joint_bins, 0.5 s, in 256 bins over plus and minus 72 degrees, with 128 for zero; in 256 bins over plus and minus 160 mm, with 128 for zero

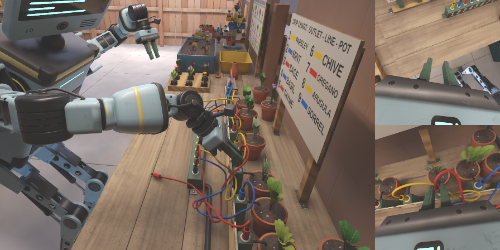R joints 135 34 -109 72 70 -48 50, 776 -257 956, 72 0 -70, 1 -100 1, 14. L joints 148 84 -80 128 108 -90 15, 404 339 1065, 38 -25 -89, -55 -83 -1, 27. Torso joints 340. Base. Camera 690 -810 1370, -9 86 -50, 99 11 2

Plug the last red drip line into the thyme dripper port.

127 129 127 129 125 129 131 0 128 128 128 128 128 128 128 62 128 128 128 128
